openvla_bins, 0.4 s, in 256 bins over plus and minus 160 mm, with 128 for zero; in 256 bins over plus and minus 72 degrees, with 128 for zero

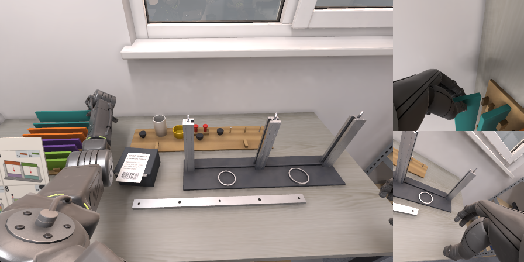R 391 152 381, -1 74 68, 45 -60 66, 46, tips 12 10 105, 20 69 106, 5 69 106, -8 34 56, -18 33 50. L -462 -76 822, -78 48 40, 3 67 -75, 2, tips 12 -31 104, 21 -46 106, 5 -47 105, -9 -36 47, -18 -35 43. Base. Head 32 41. Camera 569, 0 -75 -66

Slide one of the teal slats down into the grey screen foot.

127 112 114 128 128 128 147 128 128 128 128 128 128 128 128 128 128 128 128 128 128 128 128 112 113 128 128 128 0 128 128 128 128 128 128 128 128 128 128 128 128 128 128 128 128 128 128 128 128
